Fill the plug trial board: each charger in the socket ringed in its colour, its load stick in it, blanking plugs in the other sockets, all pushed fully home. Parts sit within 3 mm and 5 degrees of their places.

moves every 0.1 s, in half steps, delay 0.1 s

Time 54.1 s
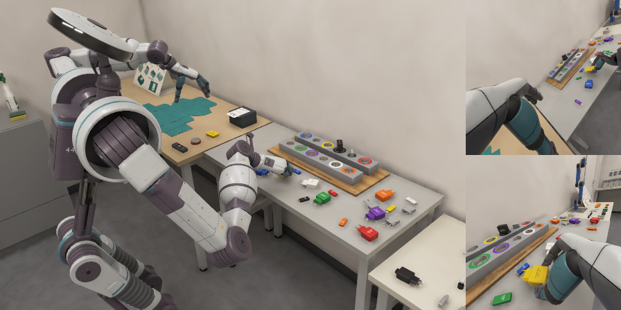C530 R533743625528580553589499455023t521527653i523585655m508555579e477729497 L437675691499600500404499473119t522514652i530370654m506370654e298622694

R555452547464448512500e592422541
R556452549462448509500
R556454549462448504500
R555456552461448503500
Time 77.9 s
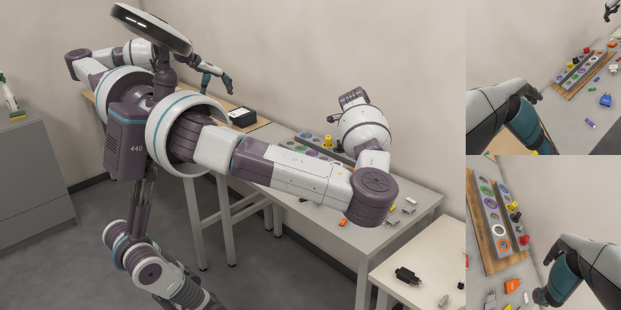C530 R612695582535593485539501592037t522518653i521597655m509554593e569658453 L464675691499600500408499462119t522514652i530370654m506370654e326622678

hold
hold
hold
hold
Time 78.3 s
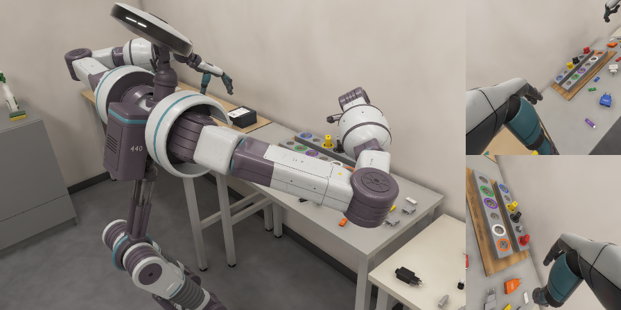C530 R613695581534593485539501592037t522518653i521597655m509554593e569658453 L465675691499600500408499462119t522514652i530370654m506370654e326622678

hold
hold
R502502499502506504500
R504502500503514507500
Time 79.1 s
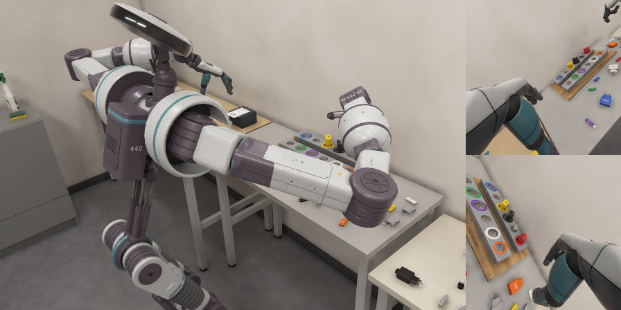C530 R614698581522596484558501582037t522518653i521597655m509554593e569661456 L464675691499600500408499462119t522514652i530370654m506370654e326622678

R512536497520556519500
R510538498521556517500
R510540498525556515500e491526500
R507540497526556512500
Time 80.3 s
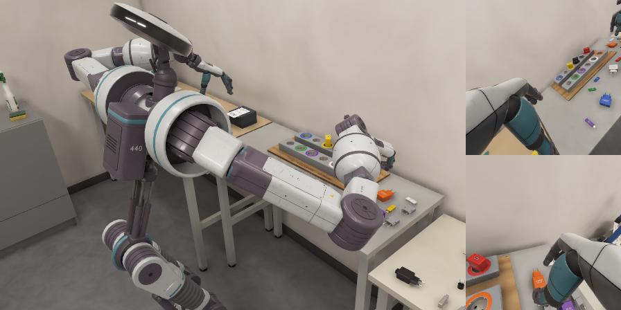C530 R618721581505595530599500483037t522518653i521597655m509554593e562681456 L464675691499600500408499462119t522514652i530370654m506370654e326622678

R502546499525556488500
R500548500524556485500
R500550500523558483500e473564546
R501550502519556480500
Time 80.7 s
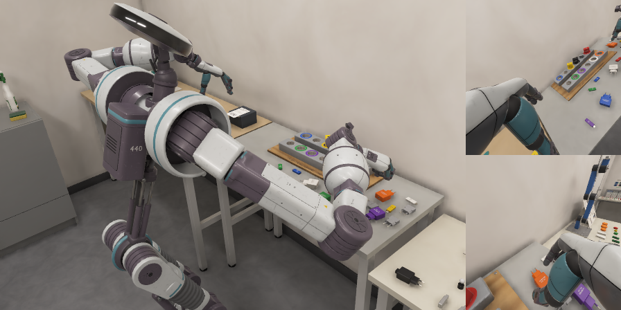C530 R619731581529586542582501443037t522518653i521597655m509554593e555696463 L464675691499600500408499462119t522514652i530370654m506370654e326622678

R501546502517552479500
R499546503513548481500
R499540503510540484500
R500536504507532486500e483536548
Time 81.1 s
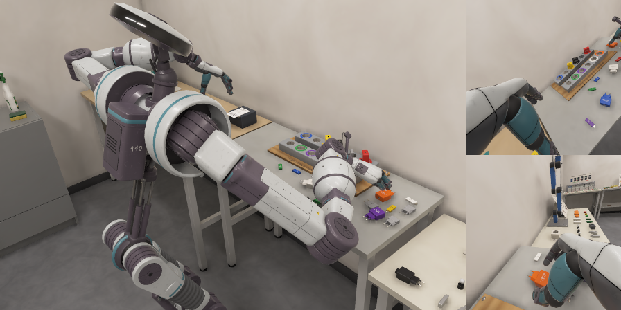C530 R620738581551577539560500420037t522518653i521597655m509554593e550705471 L464675691499600500408499462119t522514652i530370654m506370654e326622678

R499528503504522489500
R501520502501512493500
R502510499501506497500
R500504500
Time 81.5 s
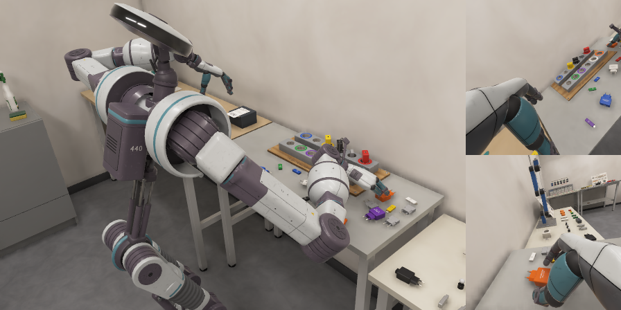C530 R621744581562571532546500411037t522518653i521597655m509554593e547711478 L464675692499600500408499462119t522514652i530370654m506370654e326622678

hold
hold
hold
R504502494
R507506486500498500500
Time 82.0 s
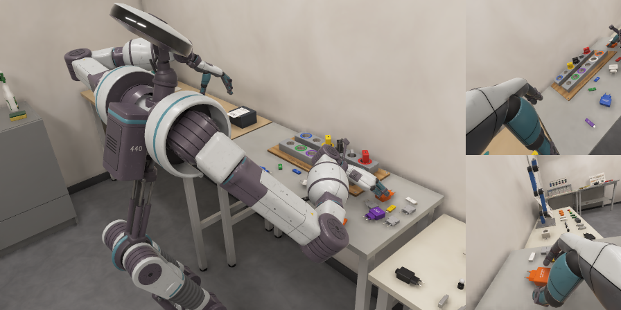C530 R621744581563571532545500411037t522518653i521597655m509554593e547711478 L464675691499600500408499462119t522514652i530370654m506370654e326622678

R508520483
R506530489
R502532495
R500522500e499500498
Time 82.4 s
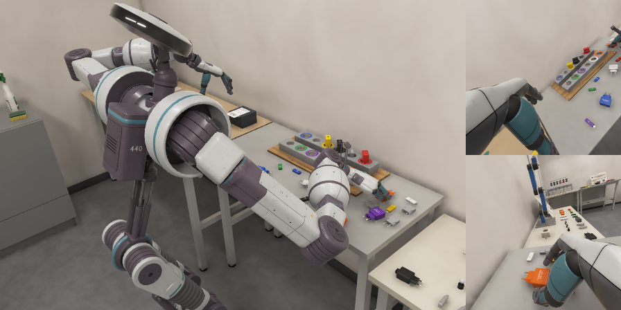C530 R622748578562571532546500411037t522518653i521597655m509554593e546712476 L464675691499600500408499462119t522514652i530370654m506370654e326622678

R498512501e502496499
Re502498499
R499502498
hold
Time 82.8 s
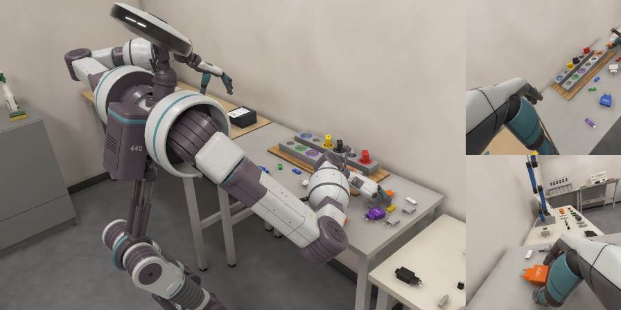C530 R622751578563571532546500411037t522518653i521597655m509554593e546712476 L464675692499600500408499462119t522514652i530370654m506370654e326622678

hold
hold
Rt500501500i500498500
Rt500505500i501495500
hold
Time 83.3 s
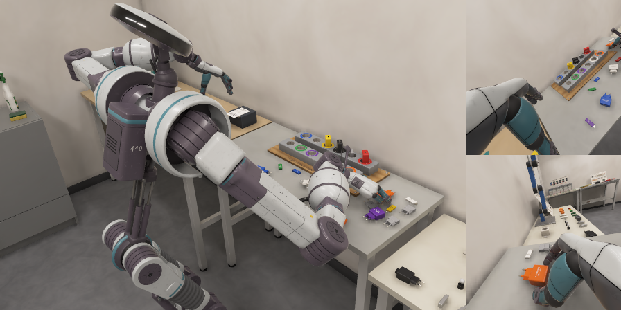C530 R622751578562571532546500411036t522519653i521596655m509554593e546712476 L464675691499600500408499462119t522514652i530370654m506370654e326622678

Ri501495500
Rt499503500i500495500
Rt499503500i500495500
Rt500503500i500495500
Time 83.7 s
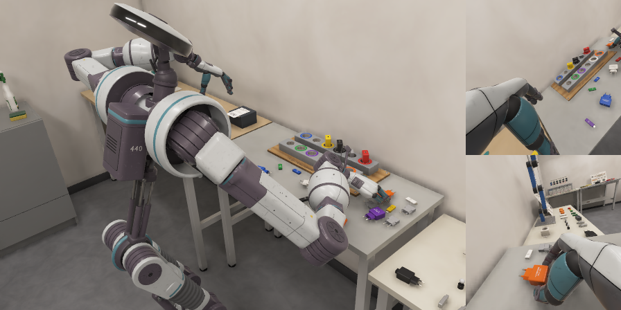C530 R622751578562571532546500411028t521524653i522590655m509554593e546712476 L464675691499600500408499462119t522514652i530370654m506370654e326622678

Rt500504500i500494500
Rt500504500i500498500
Ri501495499
Rt501513498i502486497m500500497
Rt502522495i504477494m500499496
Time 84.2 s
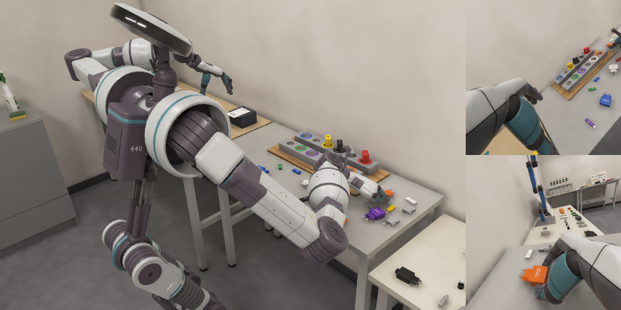C530 R622751578562571532546500411025t521526653i522587655m509554593e546712476 L464675691499600500408499462119t522514652i530370654m506370654e326622678

Rt502524494i503476493
Rt502526494i503475493m500500496
Rm500500496
Ri504475493m500500496
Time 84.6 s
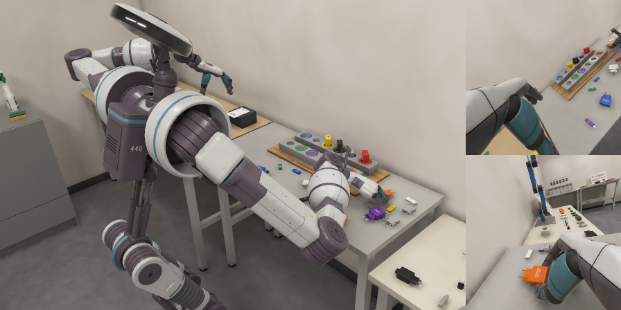C530 R622751578562571532546500411022t521527653i522585655m509554588e546712476 L464675691499600500408499462119t522514652i530370654m506370654e326622678

Rm500500496
hold
R500498500m500500496
R500494500
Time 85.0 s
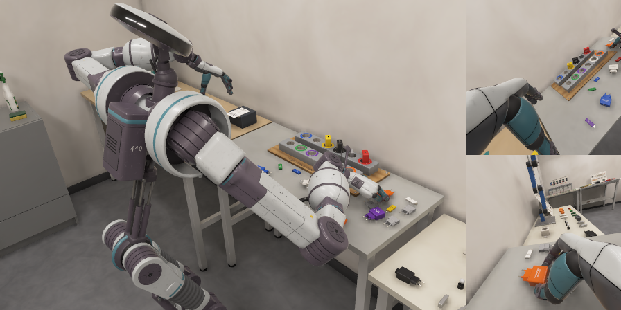C530 R622751578562571532546500411022t521527653i523585655m509554583e546712476 L464675691499600500408499462119t522514652i530370654m506370654e326622678

R501482502498496501500t503525494m500501497
R500466504497492504500
R495448509493482510500
R492436515488468517500m500501499e530456470
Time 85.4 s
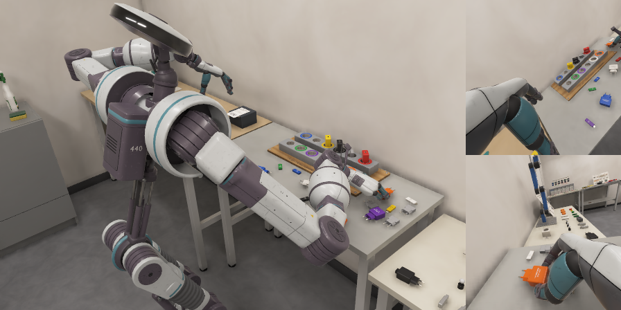C530 R622746579560573534549499413023t521527653i523585655m509555580e548710474 L464675691499600500408499462119t522514652i530370654m506370654e326622678

R490434522484456523500e539442466
R491442524481448525500e540438468
R488454526476446524500e535444477
R489460527475446523500e535446486
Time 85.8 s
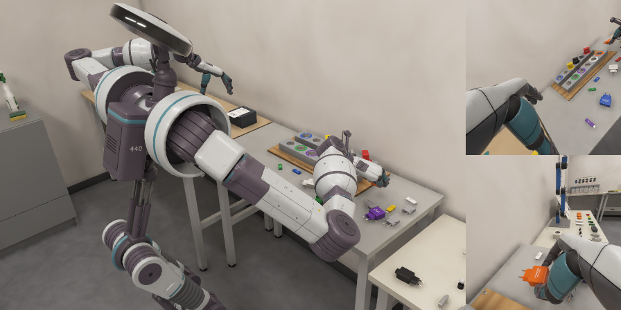C530 R619735583537584539573499432023t521527653i523585655m509556579e555698468 L464675691499600500408499462119t522514652i530370654m506370654e326622678

R488464530473446522500
R488470530471446518500
R486472531469444514500
R486474531470444512500
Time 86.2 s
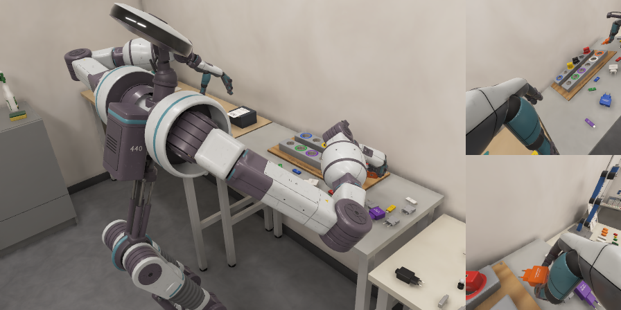C530 R616729588515594531591499459023t521527653i523585655m509556579e560691469 L464675691499600500408499462119t522514652i530370654m506370654e326622678

R486476531468446508500e530458521
R484478532468446506500e528458527
R482480533466446503500e525462530
R482482533467446500500e522468532
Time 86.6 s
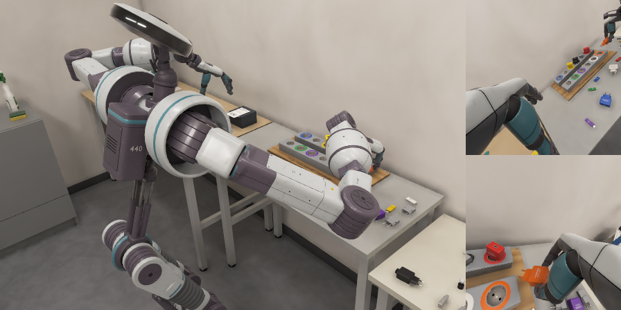C530 R612724594500600509600499501023t521527653i523585655m509556579e567681475 L464675691499600500408499462119t522514652i530370654m506370654e326622678

R482484533467448496500e520472533
R482484533470448492500e519472531
R480484532471448489500
R479486530470446488500
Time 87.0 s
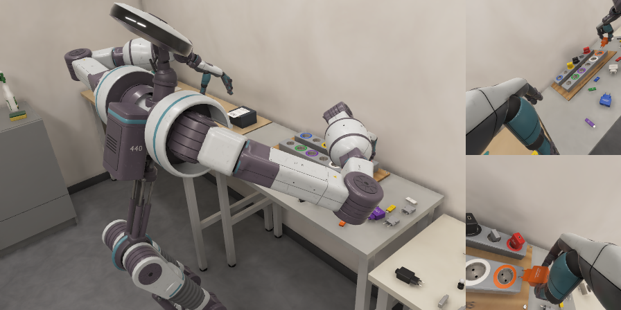C530 R609721599504599489594499533023t521527653i523585655m509556579e570677480 L464675691499600500408499462119t522514652i530370654m506370654e326622678

R477486531471446485500
R477488531474446481500
R476492529477448480500
R477492526478448477500e509476505
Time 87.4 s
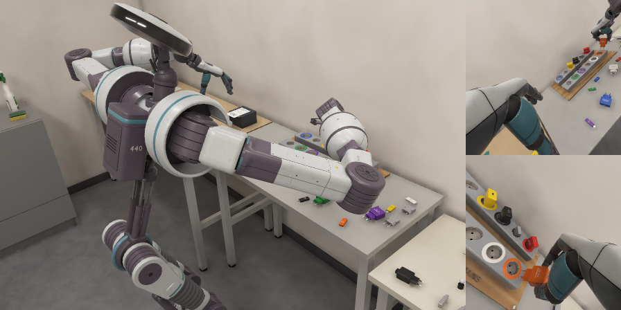C530 R605719604522594473576501566023t521527653i523585655m509556579e572673485 L464675691499600500408499462119t522514652i530370654m506370654e326622678

R479496525480448476500
R478498524483446473500
R477504522485448474500
R479508521488452475500
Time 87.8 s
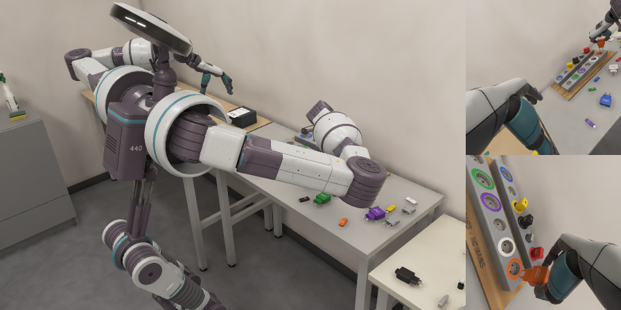C530 R602717610548583473547501588023t521527653i523585655m509556579e574669486 L464675691499600500408499462119t522514652i530370654m506370654e326622678

R484514518492460477500e501494484
R486522513495468480500e499498483
R491522509499478487500
R495520504499486494500
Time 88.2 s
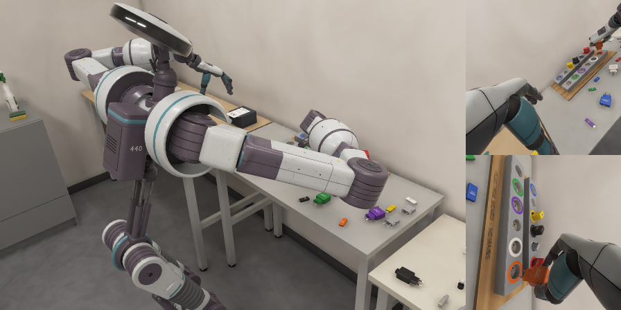C530 R598720614569571486518502598023t521527653i523585655m509556579e574669482 L464675691499600500408499462119t522514652i530370654m506370654e326622678

R498516501
hold
hold
hold
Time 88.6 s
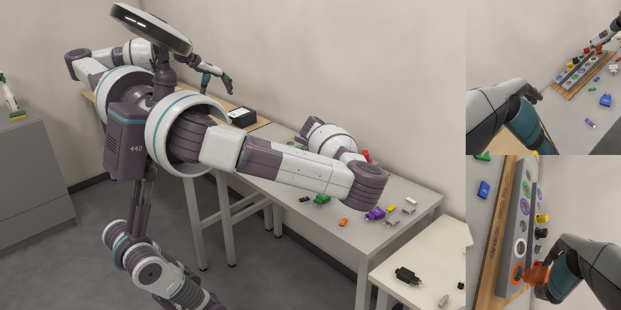C530 R598722615571570489514502599023t521527653i523585655m509556579e573669482 L464675691499600500408499462119t522514652i530370654m506370654e326622678

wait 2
R502508499t504530492i504472491
R503516501t505531491i505471490
R502526499i505470490
R500528500
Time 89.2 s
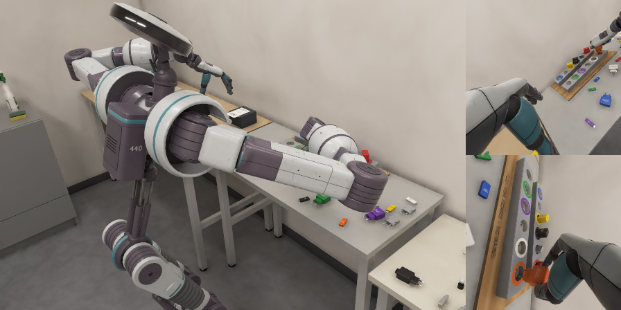C530 R598724615571570489514502599023t522527653i523585655m509556579e573671482 L464675691499600500408499462119t522514652i530370654m506370654e326622678

R500526500t503531491
R500520500
hold
hold
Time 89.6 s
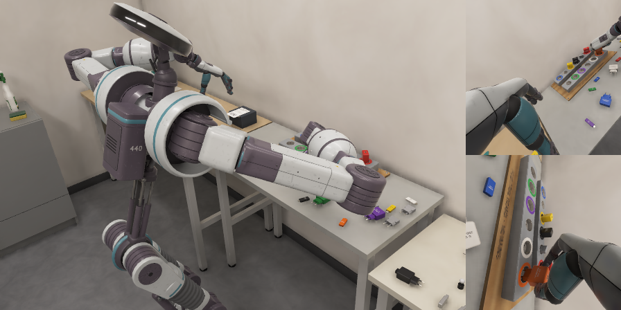C530 R599729615571570489514502599023t521527653i523585655m509556579e572672482 L464675691499600500408499462119t522514652i530370654m506370654e326622678

hold
R500510500
R500516500
R500522500
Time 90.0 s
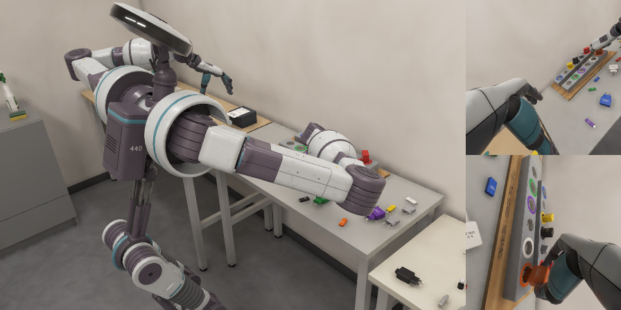C530 R598729615571570489514502599023t521528653i522585655m509556579e572673482 L464675691499600500408499462119t522514652i530370654m506370654e326622678

R501522497
R501520497
R502522495e500502496
hold
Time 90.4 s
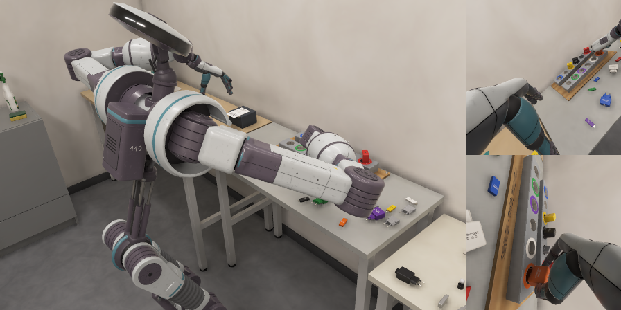C530 R598732615571570489514501599022t520528653i522585655m509556579e571674482 L464675691499600500408499462119t522514652i530370654m506370654e326622678

hold
R503506501
R503502501
R504502503
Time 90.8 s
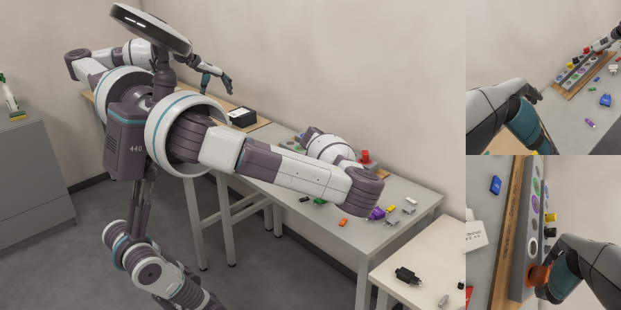C530 R598733614571570489514502599023t521528653i522585655m509556579e572674482 L464675691499600500408499462119t522514652i530370654m506370654e326622678

R503502501
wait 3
Rt502516497i502485496
R503500501t499500500i500499500
Rt500499500i500501500
hold
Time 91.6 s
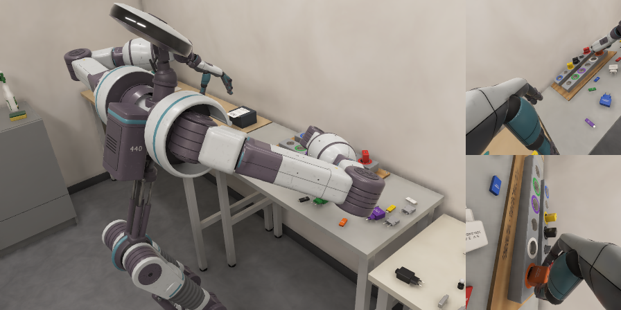C530 R598732615571570489514502599024t521527653i522586655m509556579e572674482 L464675691499600500408499462119t522514652i530370654m506370654e326622678

Rt501500500i500501500
R500498500
R502490499t500496500i499505500m500500501
R503476496501498502500t500494500i499508500m500499506
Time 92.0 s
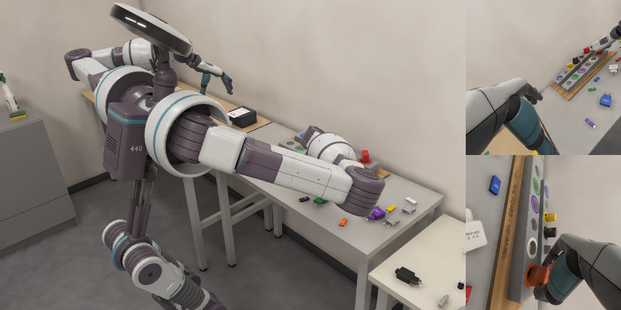C530 R598732615571570489514502599027t521524653i522588655m509556579e572674482 L464675691499600500408499462119t522514652i530370654m506370654e326622678

R513456485503494505500t500495500m500498509
R523444469502490510500t500499500i500503500m500498509
R538450449502482519500t500502500m500500507e506434424
R553468433501478526500m500501505e502426411
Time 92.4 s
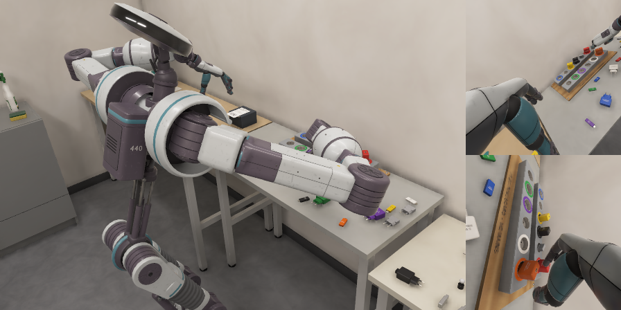C530 R602723610567574494506502600033t521520653i522595655m509553589e573665473 L464675692499600500408499462119t522514652i530370654m506370654e326622678

R564490424500474529500e494428408
R563506422499474531500m500500502
R561514427499474531500
R557520433500476529500
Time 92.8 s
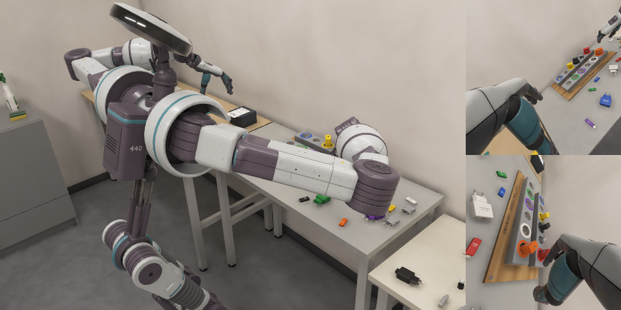C530 R614723595551586504488502599032t521522653i522595655m509554592e572653457 L464675691499600500408499462119t522514652i530370654m506370654e326621678

R558526435497478528500e490496469
R559528433495476527500e487526482
R559536428493474528500e491536495
R565536426493474528500e498526510
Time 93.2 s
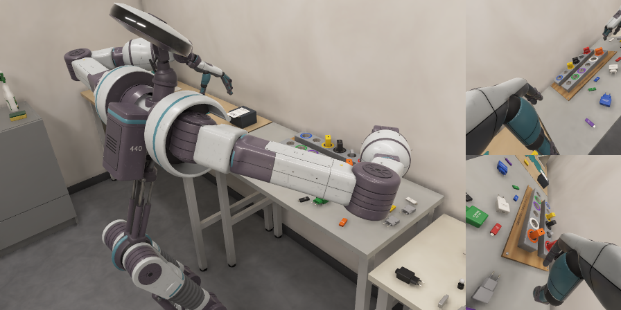C530 R623728583536593508474502596032t521522653i522595655m509554593e570653453 L464675691499600500408499462119t522514652i530370654m506370654e326622678

R565540426491474528500e507524530
R565540427489474529500e511522548
R561542432489474527500
R556542436487476524500
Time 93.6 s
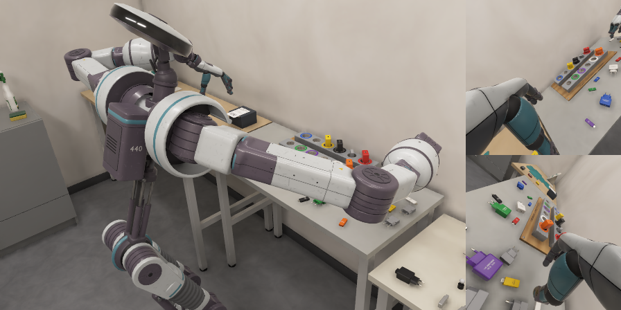C530 R635736568516598508456500590032t521522653i522595655m509554593e570658457 L464675691499600500408499462119t522514652i530370654m506370654e326622678

R549540444487480519500
R539534455487484515500
R527528468490488511500
R516522482492492506500
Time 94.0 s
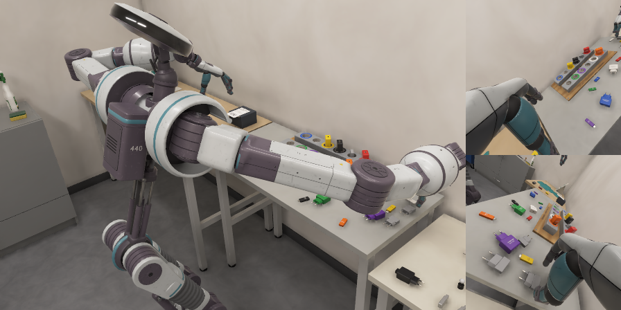C530 R644744557502600502444499583032t521522653i522595655m509554593e574663474 L465675691499600500408499462119t522514652i530370654m506370654e326622678

R508516489
hold
R499504498498500501500
hold
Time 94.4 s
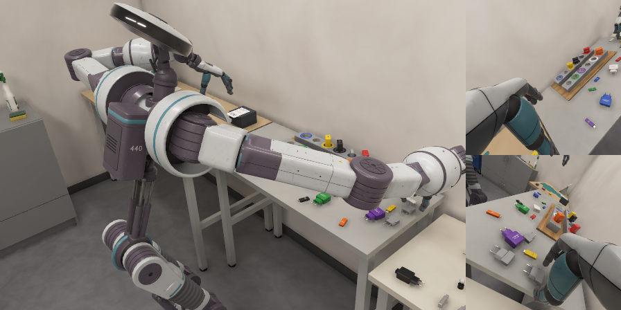C530 R645745556501600500442500582032t521522653i522595655m509554593e574664477 L464675691499600500408499462119t522514652i530370654m506370654e326622678

R500502500
hold
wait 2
R496502506
R496508511497502499500
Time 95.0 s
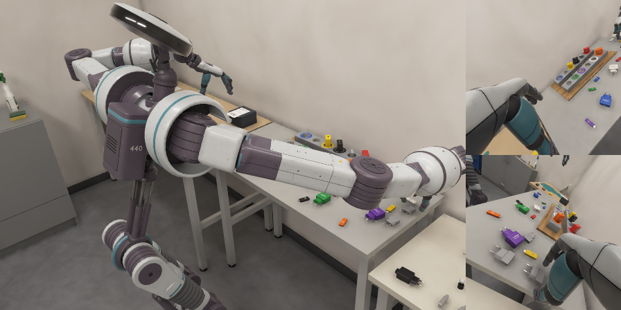C530 R645746556501600500442500582032t521522653i522595655m509554593e574664477 L464675691499600500408499462119t522514652i530370654m506370654e326622678

R496518511
R496528506e500506509
R499526503
R500518500
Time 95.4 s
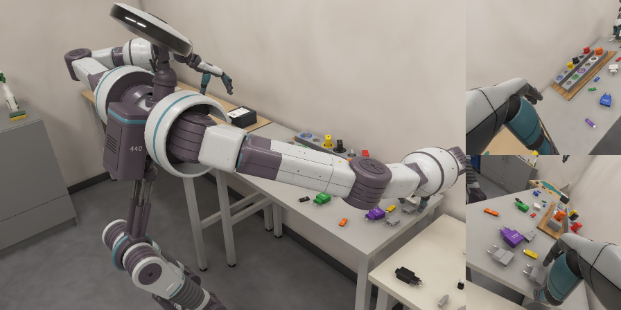C530 R644749557501600499443502582032t521522653i522595655m509554593e574665479 L464675691499600500408499462119t522514652i530370654m506370654e326622678

hold
hold
hold
hold
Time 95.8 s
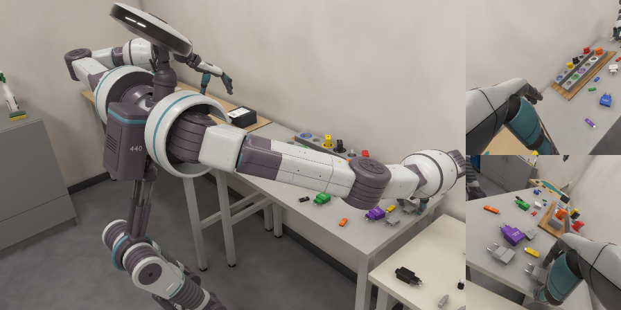C530 R644751557501600499443501582032t521522653i522595655m509554593e574666480 L464675691499600500408499462119t522514652i530370654m506370654e326622678

Rt500501500i500497500
Rt500505500i500494500
hold
Ri501494500
Rt500504500i501494500
Ri501494500
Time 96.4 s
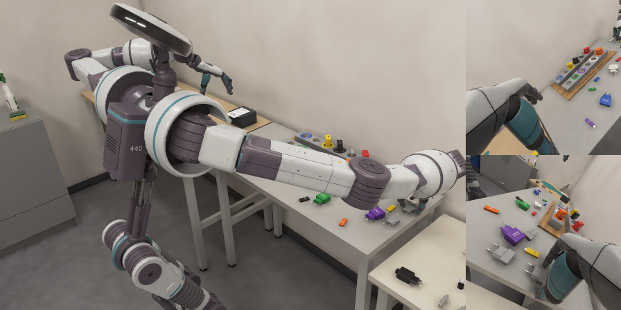C530 R644751557501600499443501582026t521526653i522590655m509554593e574666480 L464675691499600500408499462119t522514652i530370654m506370654e326622678

Rt500504500i501493500
Rt500504500i501493500
Rt500504500i501493500
Rt500504500i500496500
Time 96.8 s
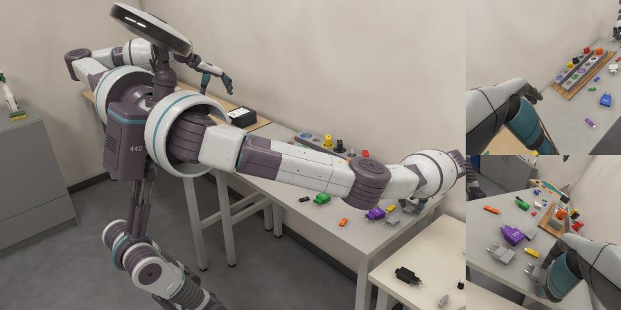C530 R644751558501600499443501582019t522530653i523584655m509554593e574666480 L464675691499600500408499462119t522514652i530370654m506370654e326622678

R502504499t500506499i501492498m500500499
Rt501513497i502485496m500500496
Rt501518495i503479494
Ri503481494m500500496
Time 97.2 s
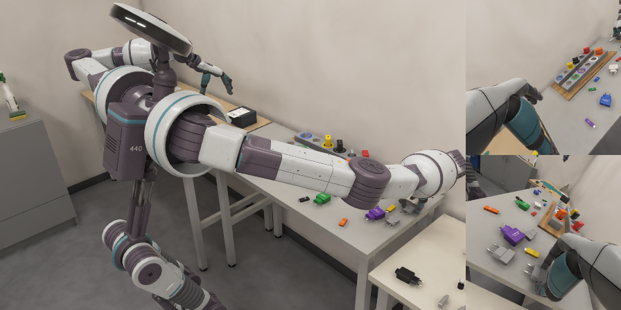C530 R644751558501600499443501582016t522532653i523582655m509554590e574666480 L464675691499600500408499462119t522514652i530370654m506370654e326622678

Rt501519495i503479494m500500496
Rt502519495m500500496
Rm500500496
hold
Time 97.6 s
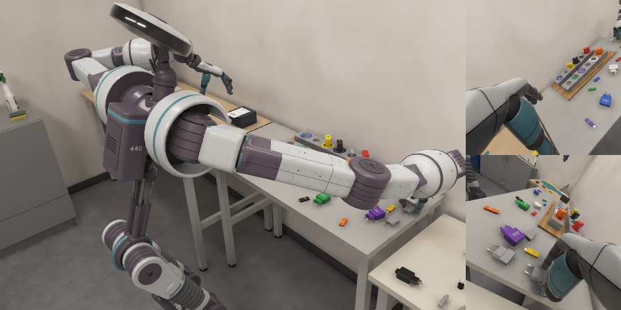C530 R644751558501600499443501582016t521532653i523581655m509554585e574666480 L464675691499600500408499462119t522514652i530370654m506370654e326622678

R502500499m500500496
R500494500
R496482500500502500500m500500496
R486466502500506500500
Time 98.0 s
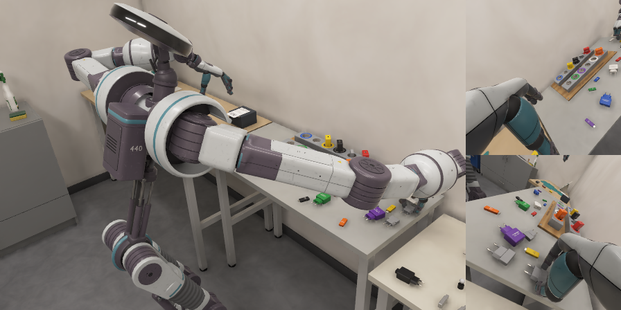C530 R644750558501600499443501582016t521532653i523582655m509554581e574665478 L465675692499600500408499462119t522514652i530370654m506370654e326622678

R466460507500514500500m500501498
R437460512500526500500
R413468517502534499500e476472388
R400478518502538499500e470470388
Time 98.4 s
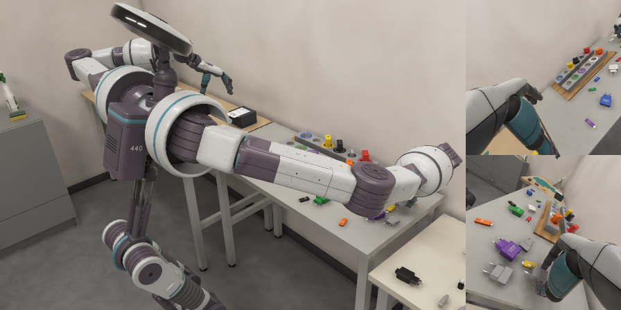C530 R636743559501600498454502589016t521532653i523581655m509555579e573663468 L465675692499600500408499462119t522514652i530370654m506370654e326622678

R397490520503540501500e471474405
R395502521503542501500e471478419
R397506522503542501500e471480429
R397510522503542501500e476480445
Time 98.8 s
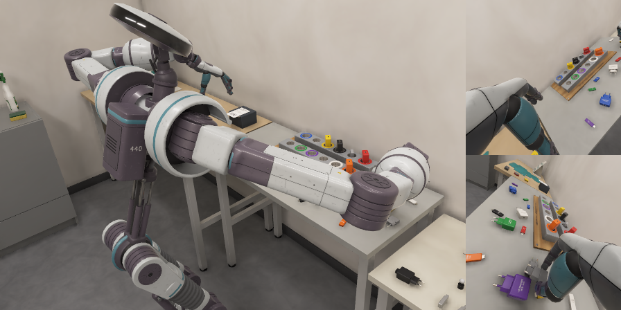C530 R613741564502600498484503599016t521532653i523581655m509555579e566656445 L464675691499600500408499462119t522514652i530370654m506370654e326622678

R401518520503540501500
R407522519503536501500
R424528516503530501500
R440536513503522501500
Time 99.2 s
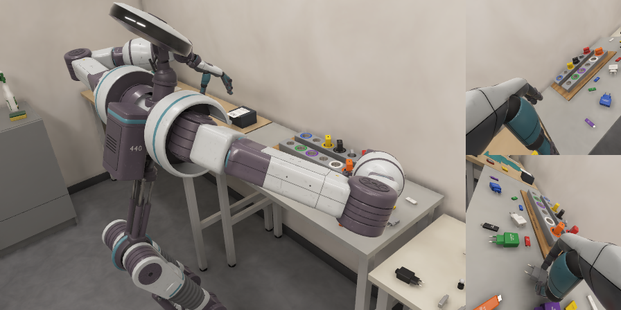C530 R596745567501600498508502600016t521532653i523581655m509555579e563654439 L464675691499600500408499462119t522514652i530370654m506370654e326622678

R462534509502514499500
R480528505502508499500
R494516501
hold
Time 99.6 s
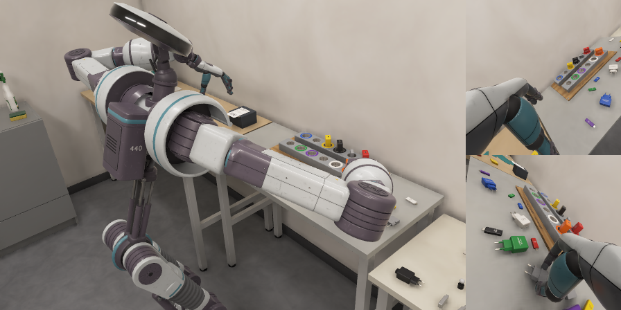C530 R589751568501600499517501599016t521532653i523581655m509555579e562657438 L464675691499600500408499462119t522514652i530370654m506370654e326622678

hold
Rt503519495m500501500
hold
hold
